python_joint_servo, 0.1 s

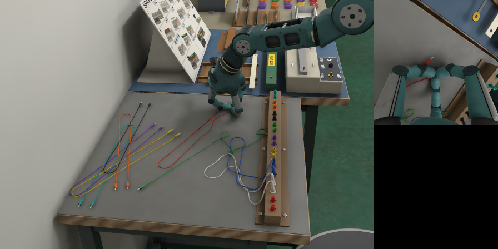R joints 16 8 66 -3 -40 163, 435 -142 0, -12 -20 -97, -99 5 12, 4, tips 0 -10 137, 9 5 136, -10 6 136. Torso joints 833. Base. Camera 349 978 677, 16 -83 -54, -99 -16 -6
arm.servo_j([0.285, 0.144, 1.160, -0.044, -0.694, 2.847])
arm.gripper.move(0.004)
arm.move_thumb(0.000, -0.010, 0.137)
arm.move_index(0.009, 0.005, 0.136)
arm.move_middle(-0.010, 0.006, 0.136)
torso.move(0.833)
base.move(0.000, 0.000, 0.000)

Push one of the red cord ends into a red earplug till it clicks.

arm.servo_j([0.285, 0.146, 1.152, -0.045, -0.690, 2.848])
arm.gripper.move(0.002)
arm.move_thumb(0.000, -0.009, 0.136)
arm.move_index(0.006, 0.004, 0.136)
arm.move_middle(-0.010, 0.005, 0.136)
